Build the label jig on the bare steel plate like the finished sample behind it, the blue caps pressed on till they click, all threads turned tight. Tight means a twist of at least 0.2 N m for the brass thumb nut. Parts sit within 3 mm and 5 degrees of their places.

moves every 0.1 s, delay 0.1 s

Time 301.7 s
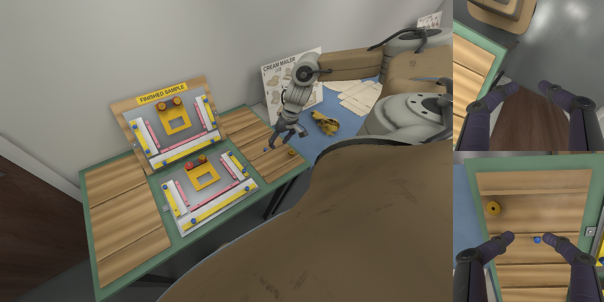C552 R556638368499600500415499448039t500472646i500528646e592542341 L397622233500600500457500410026t500521646i500479647e376525192 E457552

R538516504501480499500 L500499499
R525516502500487499500
R515512501500492500500
R507506500501496500500
R502501499
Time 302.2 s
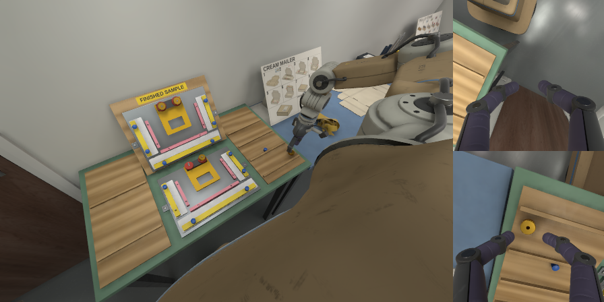C552 R571645370500600500432500427039t500472646i500528646e598542336 L397622233500600500457500410026t500521646i500479647e375525192 E457552

hold
hold
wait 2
R499499499
R498499498
hold
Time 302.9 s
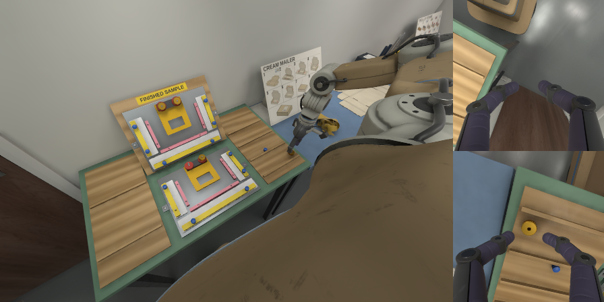C552 R571646370500600501432500426039t500472646i500528646e598542336 L397622233500600500457500410026t500521646i500479647e375525192 E457552

hold
hold
R501504499
R501509499
R501512499499500500500
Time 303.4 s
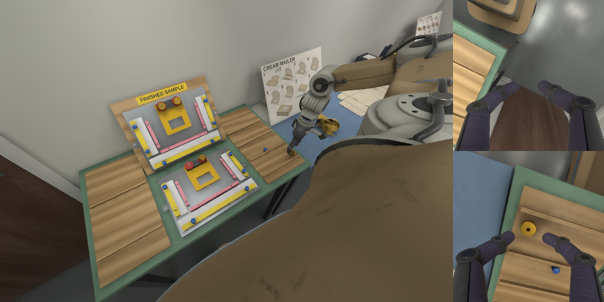C552 R571648370500600501432500426039t500472646i500528646e597543337 L397622233500600500457500410026t500521646i500479647e375525193 E457552

R500512499
R500511498
R500509498
R500505498
hold
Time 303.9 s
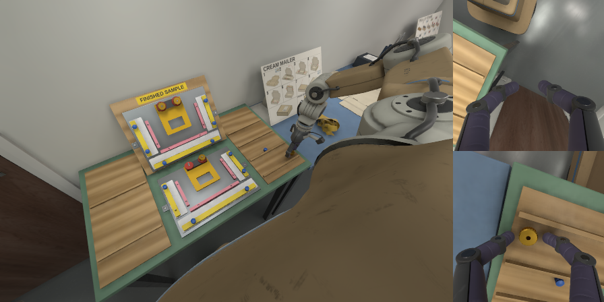C552 R571653370500600499432500426039t500472646i500528646e595544339 L397622233500600500457500410026t500521646i500479647e375525192 E457552

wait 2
Rt500504500i500496500
R500498499500499500500
Rt500504500i500496500
R500498499501499500500t500504500i500496500
Rt500504500i500496500
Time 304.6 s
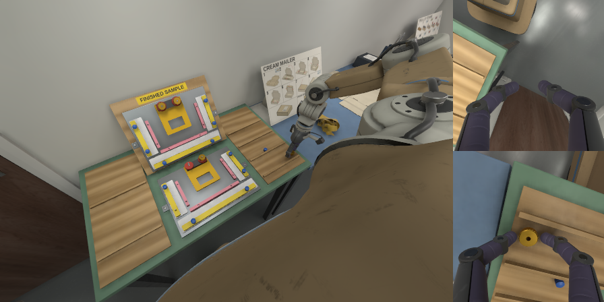C552 R571654370500600500433500426031t500476646i500524646e595545339 L397622233500600500457500410026t500521646i500479647e375525192 E457552

Rt500504500i500496500
Rt500504500i500496500
Rt500499500i500496500
Rt500504499i500492498
R500497499t500511496i500484494
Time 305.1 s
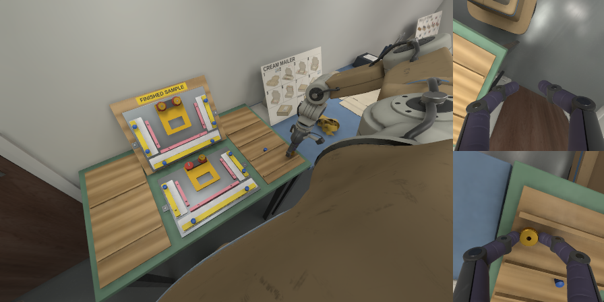C552 R571654370500600500433500425024t500480646i500520647e595544339 L397622233500600500457500410026t500521646i500479647e375525192 E457552

R500490499t500517493i500478490
R499481498500499500500
R494473497500494500500t500516494i500478491
R487468496500487500500
R474467494500477500500
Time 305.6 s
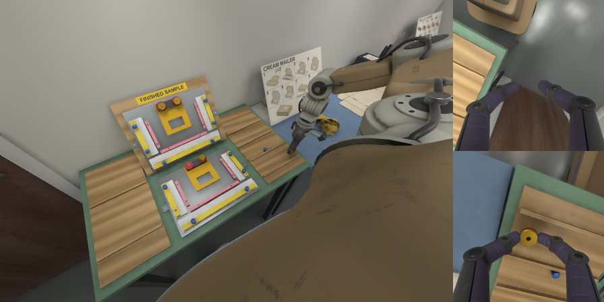C552 R570647369500600500436500423020t500482645i500518646e597543337 L397622233500600500457500410026t500521646i500479647e375525192 E457552

R463472492500469500500
R456483490499464500500
R454492489499462500500e474500521
R455498490500462500500e470500521
R458498490500461500500e470499519
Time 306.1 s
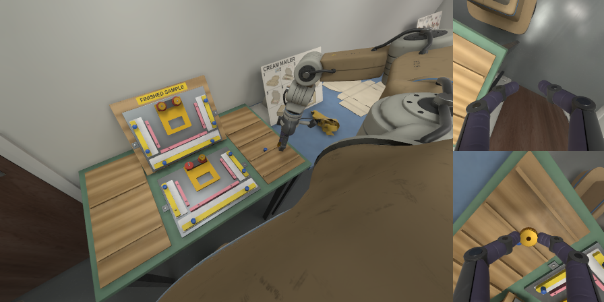C552 R552637366500600500484500401020t500482645i500518646e592542341 L397622233500600500457500410026t500521646i500479647e375525193 E457552

R461499490500461500500e468501518
R462498490500461500500
R462498491500461501500
R463498491500461501500
R464499491500462500500
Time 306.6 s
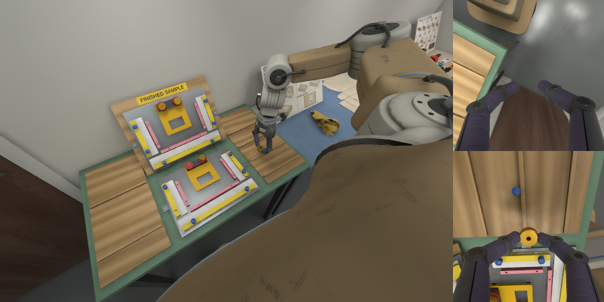C552 R532637362500600500552500415020t500482645i500518646e577542349 L398622233500600500457500410026t500521646i500479647e376525193 E457552

R464498491500461500500
R465498491500462500500
R464498491500461501500e462497507
R464498491500461501500
R464498491500461501500
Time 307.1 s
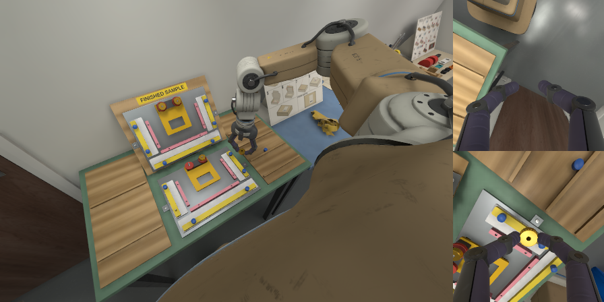C552 R511637357500600500597500474020t500482645i500518646e556541354 L398622233500600500457500410026t500521646i500479647e376525192 E457552

R462498491500461500500
R463499491501462500500
R461499490500461501500
R459498490500462501500
R455498490500461500500
